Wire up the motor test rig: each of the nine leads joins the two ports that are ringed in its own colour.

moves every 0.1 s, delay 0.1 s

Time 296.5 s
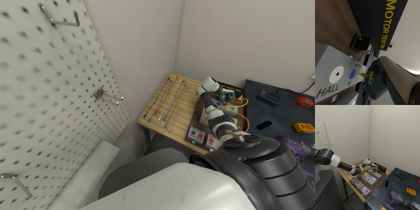C553 R626647360543558431583504555000t517536606i518556609m507545562r490543555l478542551e573608301 E478553

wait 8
R498499500t504519488i505480483
R498499500501502500500t505522486i506478481
R498500500501503499500i506477481
R497502500501504499500
R498503500501505500500
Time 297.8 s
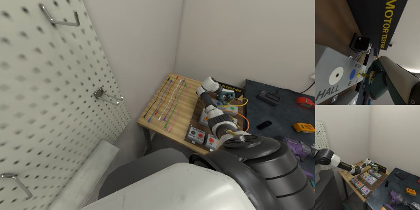C553 R626647360541558430585503553000t518536606i518556609m507545562r490543555l478542551e571608303 E478553

R498504500500505500500
R498505500500505500500
R497504500500505500500
R497504500
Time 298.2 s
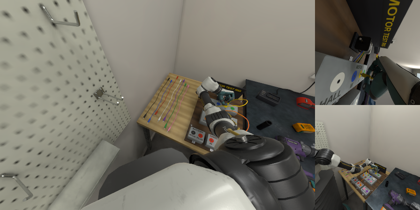C553 R626648360536558427589502546000t517536606i518556609m507545562r490543555l478542551e569606307 E478553

R497503500500501501500
R498503500
hold
hold
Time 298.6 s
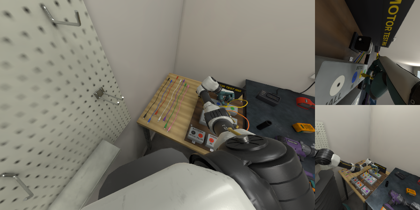C553 R626649361535559427590502544000t517536606i518556609m507545562r490543555l478542551e568605309 E478553

hold
hold
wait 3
R497502500
hold
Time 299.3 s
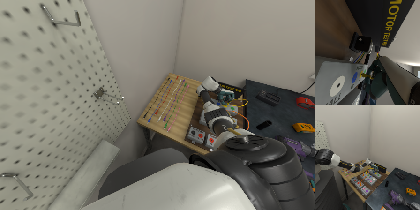C553 R626649361535559427590502544000t517536606i518556609m507545562r490543555l478542551e568605308 E478553

Ri506477480
R497503500
R497504500501497499500t505523486i506477479
R496506499501494498500
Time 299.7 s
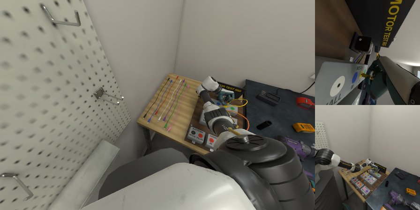C553 R626649361535559427590502545000t517536606i518556609m507545562r490543555l478542551e568605308 E478553

R496508499501490498500
R496509498501487499500
R496506498500486500500
R497506498500487500500
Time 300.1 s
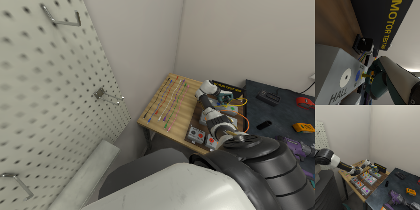C553 R626650361549558435580498559000t516536606i518556609m507545562r490543555l478542551e573611299 E478553

R497506499499492501500
R498506499499496501500
hold
hold
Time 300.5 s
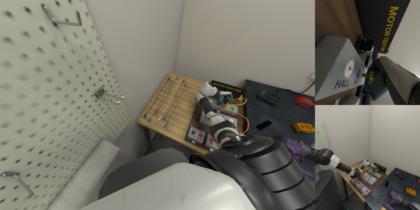C553 R626650361554558439576498565000t517537605i518557609m507545562r490543555l478542551e575612296 E478553

hold
hold
hold
R498502499t504514493i504484488
R497499499t501502499i501497498
